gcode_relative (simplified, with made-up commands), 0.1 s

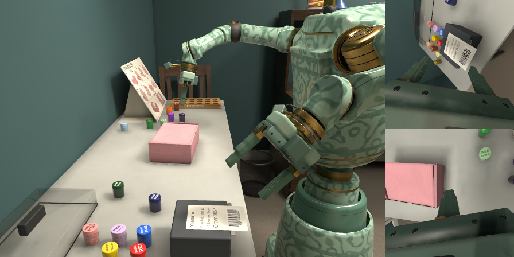R 569 -169 920, 20 21 -96, 17 -97 -18, 0. L 403 482 941, 73 14 -67, -68 -3 -73, 86. Base. Camera 493 957 1207, 3 -94 -33, -100 -3 -1

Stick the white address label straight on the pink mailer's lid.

T1 G91 G1 X0.4 Y-3.9 Z1.0 A-0.1 B0.2 C-2.3 S0.0
T2 G91 G1 X-8.4 Y-0.9 Z-7.7 A0.2 B-4.3 C-0.6 S86.2
